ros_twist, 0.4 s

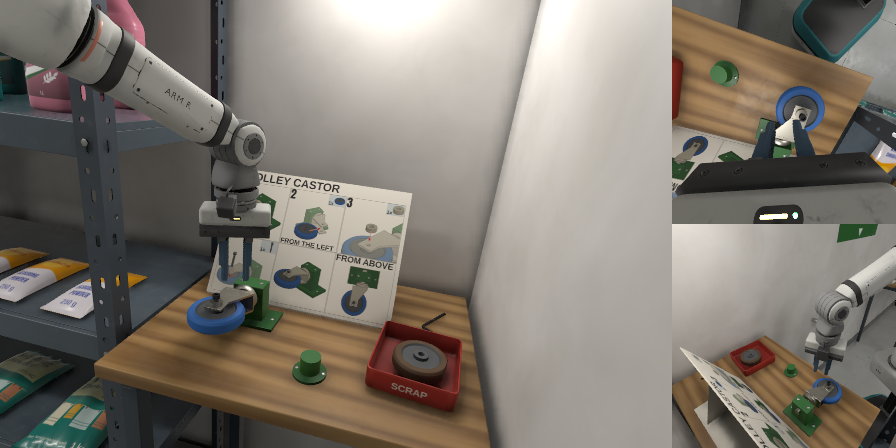R 551 23 152, 0 0 -100, -74 67 0, 24. Base. Camera 153 -480 469, 76 57 -32, 62 -78 10

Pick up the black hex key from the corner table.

twist: {linear: {x: -0.001, y: 0.000, z: 0.001}, angular: {x: 0.00, y: 0.00, z: 0.00}}
gripper: {position: 0.024}
cmd_vel: {linear: {x: 0.039, y: 0.002}, angular: {z: -0.126}}
